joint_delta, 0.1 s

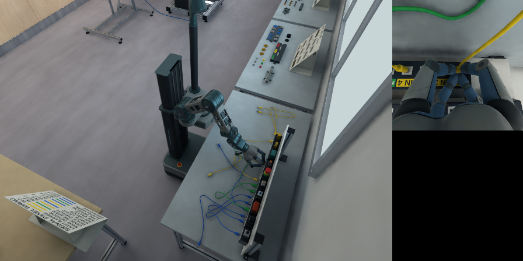R joints 98 -84 38 116 -14 -23 -61, 580 -216 72, 77 4 -63, 41 73 55, 6, tips 0 -16 155, 19 0 156, 0 9 152, -8 0 152. Torso joints 579. Base. Camera 506 -1026 1385, -25 54 -81, 91 41 -1

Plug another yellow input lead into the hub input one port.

R503499505501494484493494t500502499i496500498m500497498r503500498 B500500500
